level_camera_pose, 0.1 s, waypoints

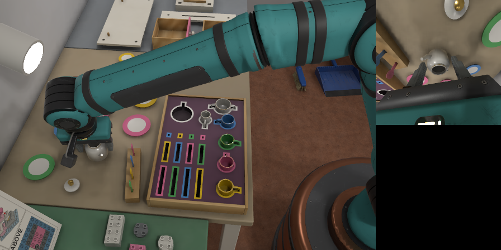R -232 698 515, -2 97 26, -100 0 -6, 63. Camera 731, 0 77 64, 100 0 0
R442674379498597526400500494063

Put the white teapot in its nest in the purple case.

R442675379499597526400500493045
